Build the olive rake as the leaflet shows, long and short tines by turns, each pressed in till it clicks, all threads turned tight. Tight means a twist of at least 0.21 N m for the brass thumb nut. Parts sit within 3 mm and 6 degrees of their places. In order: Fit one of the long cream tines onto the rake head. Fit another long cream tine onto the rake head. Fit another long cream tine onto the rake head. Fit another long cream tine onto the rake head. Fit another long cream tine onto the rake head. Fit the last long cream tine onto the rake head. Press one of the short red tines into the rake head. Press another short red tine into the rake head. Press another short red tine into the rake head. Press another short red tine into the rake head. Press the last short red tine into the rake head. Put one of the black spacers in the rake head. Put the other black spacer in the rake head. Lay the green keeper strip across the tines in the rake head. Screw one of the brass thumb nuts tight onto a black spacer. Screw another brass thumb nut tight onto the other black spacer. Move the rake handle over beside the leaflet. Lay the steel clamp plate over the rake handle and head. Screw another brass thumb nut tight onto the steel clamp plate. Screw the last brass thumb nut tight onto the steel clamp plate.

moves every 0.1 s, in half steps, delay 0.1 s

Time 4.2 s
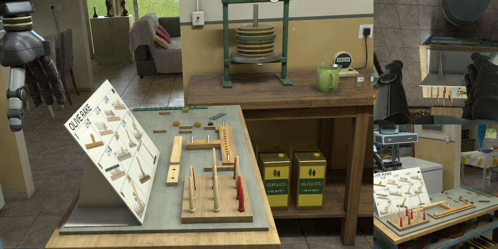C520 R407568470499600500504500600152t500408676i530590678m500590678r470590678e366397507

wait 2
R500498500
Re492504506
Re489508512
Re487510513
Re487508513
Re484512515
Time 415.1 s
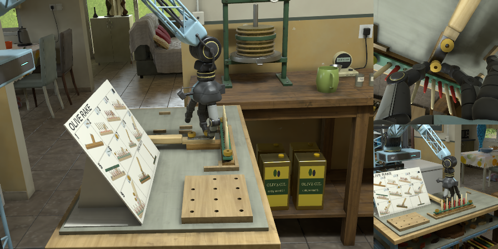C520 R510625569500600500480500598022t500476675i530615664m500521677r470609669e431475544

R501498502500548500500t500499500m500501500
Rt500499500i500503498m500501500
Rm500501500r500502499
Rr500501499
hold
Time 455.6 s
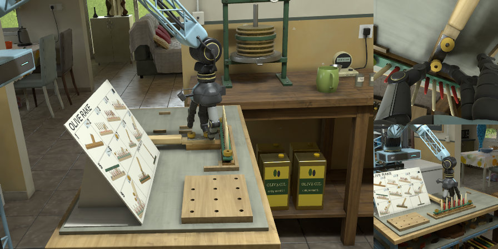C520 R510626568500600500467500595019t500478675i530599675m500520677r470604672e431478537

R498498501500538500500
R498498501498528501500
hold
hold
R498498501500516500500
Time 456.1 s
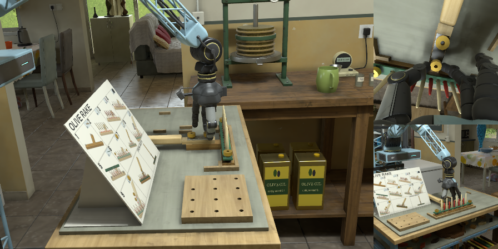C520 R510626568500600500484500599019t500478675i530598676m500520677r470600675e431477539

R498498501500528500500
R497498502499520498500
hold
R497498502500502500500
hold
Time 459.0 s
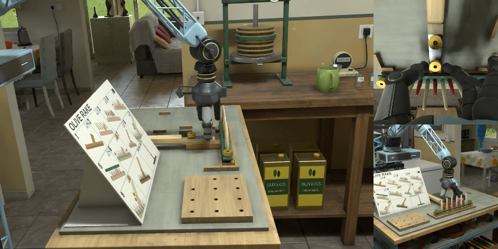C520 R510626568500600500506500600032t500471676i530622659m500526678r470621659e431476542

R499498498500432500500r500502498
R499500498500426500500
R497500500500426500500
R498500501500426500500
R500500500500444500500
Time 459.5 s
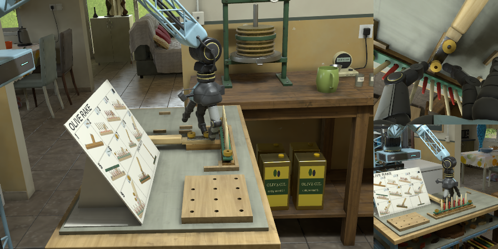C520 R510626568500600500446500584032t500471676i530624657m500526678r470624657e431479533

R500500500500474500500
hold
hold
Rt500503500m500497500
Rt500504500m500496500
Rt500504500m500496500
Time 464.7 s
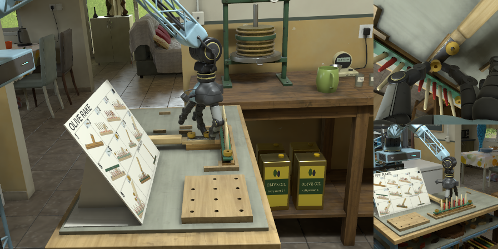C520 R510626568500600500444500583020t500478675i530618662m500521678r470619662e431480533

R498500501500530500500t500532484i500492506r500492506
R498500501499552498500i500492505r500492505
R498498501499540498500i500492505m500452471r500492505
Ri500492505r500492505
Ri500492505r500492505
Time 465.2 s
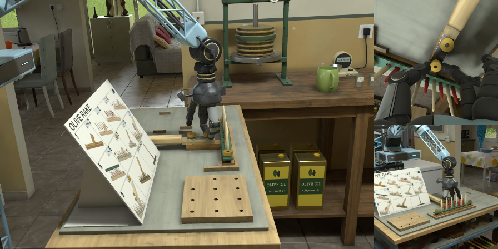C520 R510626568500600501467499594019t500478675i530607670m500520677r470607670e431478536

Ri500492504r500492505
Rt500524489i500495503m500462481r500495503
R498498501500504500500t500509497i500501499m500486495r500501499
Rt500499500i500505497m500500501r500505497
Ri500505497m500501500
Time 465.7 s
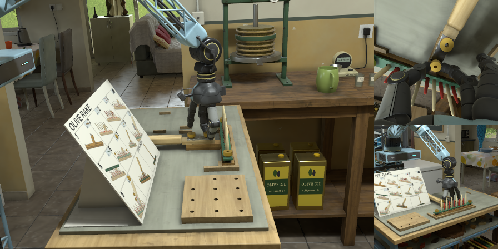C520 R510626568500600501468499595021t500476675i530602672m500521678r470602673e431478536

hold
Rt500500499m500501499
Rt500498499m500502499
Rt500497499m500503499
Rm500503500
hold
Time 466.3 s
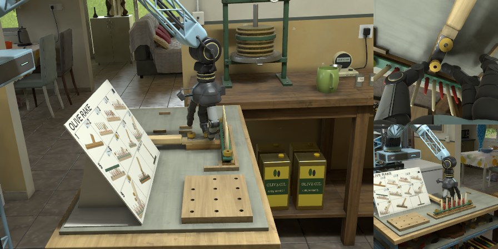C520 R510626569500600500468500595029t500473675i530605671m500525677r470605671e431478537

Ri500506497r500506496
Rt500500501i500511493r500513492
Rt500499501i500513492m500501501r500514490
Ri500513491r500513490
Ri500509493
Rt500498500i500505495m500502500r500505496
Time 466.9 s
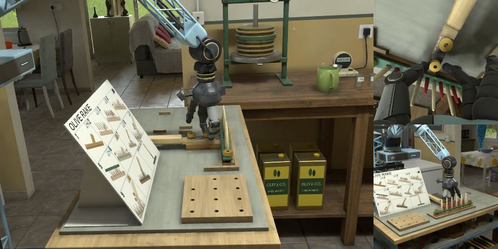C520 R510626568500600500468500595031t500472676i530621661m500526678r470617664e431478537

Ri500503497
R500498500i500505496r500505496
R500486500i500503497r500505496
R500470500i500505496
R500454500i500502498
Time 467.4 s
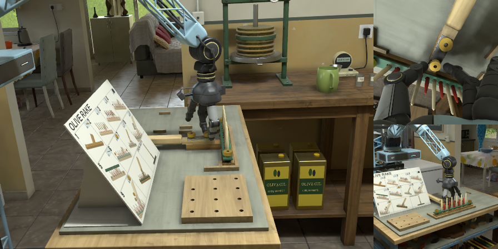C520 R510624568500600500468500595035t500470676i530623658m500528678r470623659e430476537

R500444500
R500426500
R498414501t500498500m500502500
R500406500t500495500m500505500
R500408500t500491500m500509500
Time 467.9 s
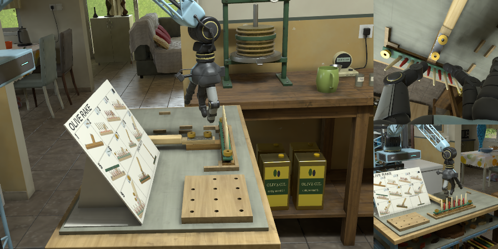C520 R510605568501600500468500595036t500469676i530625657m500529678r470624657e423463536

R498414501t500489500m500511500
R497422500e473466496
R500440500e481476495
R502460499e489484499
R500482500e496494501
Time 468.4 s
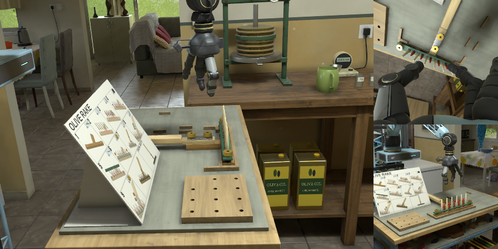C520 R510584568501600500468500595058t500458676i530625657m500540678r470624657e416455535

hold
R500500500
hold
hold
hold
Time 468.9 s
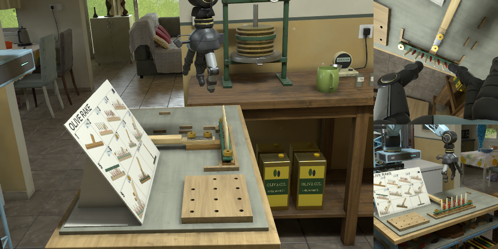C520 R510583568500600500468500595059t500458676i530625657m500540678r470624657e416454535

hold
hold
hold
hold
hold
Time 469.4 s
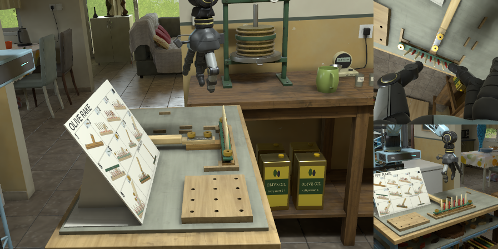C520 R510583568500600500468500595059t500458676i530625657m500540678r470624657e416454535

done
